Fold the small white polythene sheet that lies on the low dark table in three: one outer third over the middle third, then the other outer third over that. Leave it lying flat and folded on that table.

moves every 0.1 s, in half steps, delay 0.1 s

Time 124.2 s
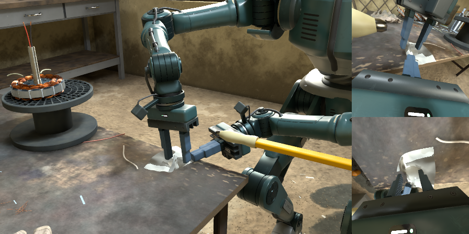C522 R498600434511599492421514559042e486534512 L506601440412519456455501589000e606571413

R485502493486512481500
R489506493487512485500
R492506495491508489500
R496508500495502494494
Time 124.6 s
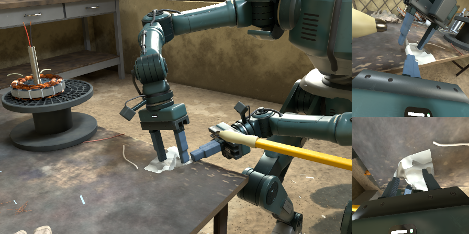C522 R496600432522596481428529563061e486536517 L506601440412519456455501589000e607571413

R498506502
R498506504500500500492
R496508504504500502500
R496508504505500506496
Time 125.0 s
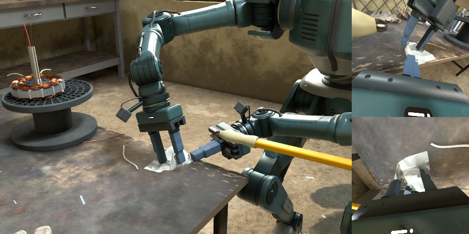C522 R495601433524595478429533563048e486537518 L506601440412519456455501589000e606571413

R496510504509500509500
R498510504513500513497
R496512504515500517500
R498512502516500519497
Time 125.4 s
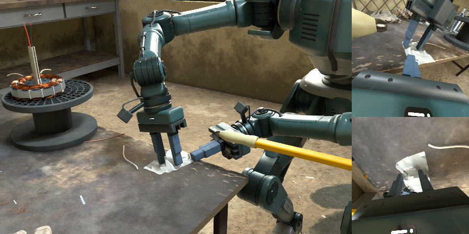C522 R494602433516598485427522565041e486536514 L506601440412519456455501589000e606571413

R498510502518500520500e501486464
R498510502518500520500e503488462 Le498496496
R498508502517500517500
R500506500513500513500
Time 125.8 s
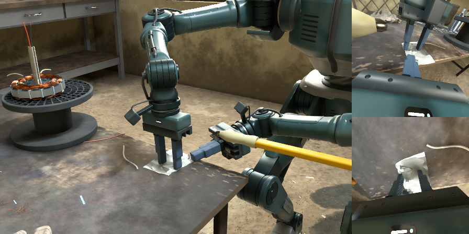C522 R494603433504600497425505566038e486534509 L506601440412519456455501589000e606571413

R500504500
R500506500502500502503
hold
hold
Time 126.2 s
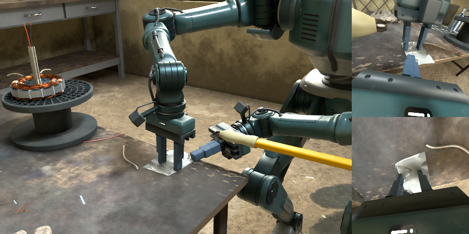C522 R494604433498600502425497566041e487534505 L506601440412519456455501589000e606570413

R500506502502500500497
hold
hold
hold
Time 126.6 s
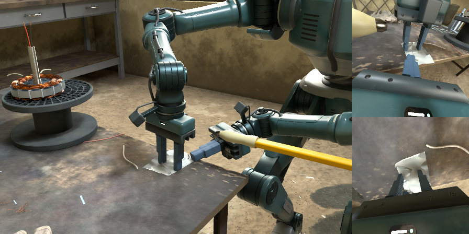C522 R494604433498600502425497566038e487534505 L506601440412519456455501589000e606570413

R502494502498500498500 L500504500
R506484502496500496490 L500506500
R516482501496498498478
R528488502498496500471 L500508500
R530498506500496500500
